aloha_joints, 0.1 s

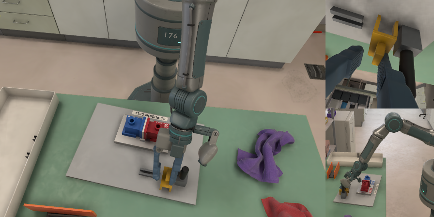R joints 3 60 92 47 -10 -36, 759 -66 75, 57 -16 -81, 26 96 0, 30. Torso joints 313. Camera 970 -149 760, -56 9 -83, 6 100 7
[0.047, 1.045, 1.598, 0.817, -0.178, -0.632, 0.33, 0.313]

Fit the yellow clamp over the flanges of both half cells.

[0.047, 1.048, 1.594, 0.825, -0.177, -0.639, 0.02, 0.313]
